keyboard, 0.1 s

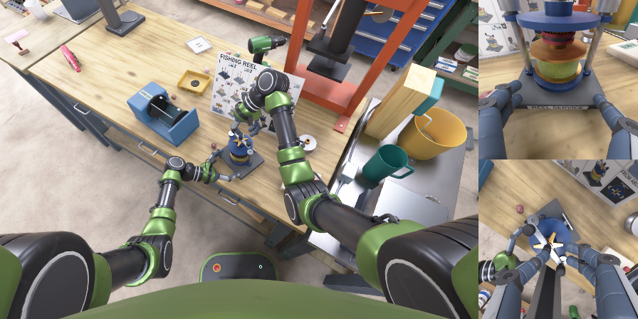R 25 702 480, -1 100 0, 98 1 21, 23, tips 0 -21 148, 12 19 147, -12 19 147. L -45 868 433, 68 45 58, 62 7 -78, 109, tips 0 63 145, 12 -63 147, -12 -63 146. Base. Camera 1802, 0 89 46, 100 0 0

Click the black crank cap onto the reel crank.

R> a7 f1 s3 z5
